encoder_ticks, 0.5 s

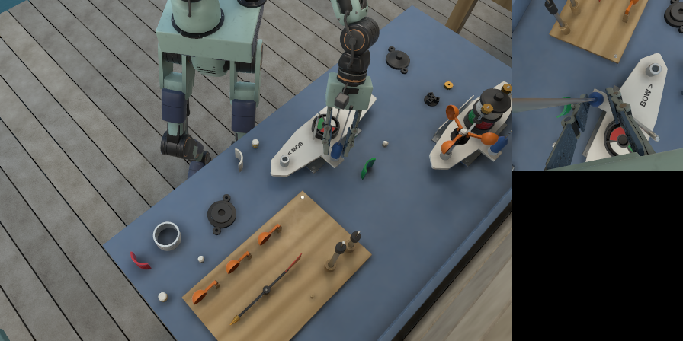R joints -91 35 -35 108 -5 30 66, 351 425 103, 42 2 -91, 4 -100 0, 36. Torso joints 379. Base. Camera 926 316 1004, -46 -8 -88, -17 99 0
1010,2443,1655,3281,1990,2386,2795,36,379,0,0,2048

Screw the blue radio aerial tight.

1388,2322,2000,3404,1982,2186,2195,36,378,0,0,2048
